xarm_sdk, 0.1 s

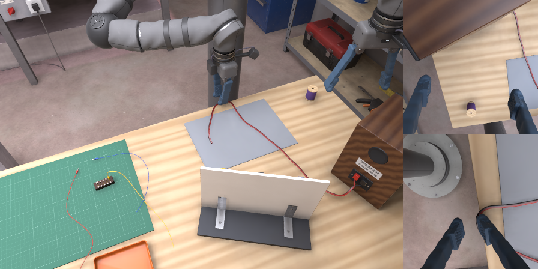R 380 -51 15, -3 -2 -100, 94 34 -3, 22. L 541 269 193, 0 0 -100, 0 -100 0, 124. Camera 1111 -128 710, -64 1 -77, 4 100 -2
right.set_servo_cartesian([379.7, -50.5, 15.0, -178.1, 0.3, 110.1])
right.set_gripper_position(153)
left.set_servo_cartesian([540.6, 269.4, 192.9, 180.0, 0.0, 0.0])
left.set_gripper_position(850)

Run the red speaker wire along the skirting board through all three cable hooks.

right.set_servo_cartesian([374.8, -50.4, 10.7, -186.9, 0.0, 110.1])
right.set_gripper_position(151)
left.set_servo_cartesian([540.5, 269.3, 193.0, 180.0, 0.0, 0.0])
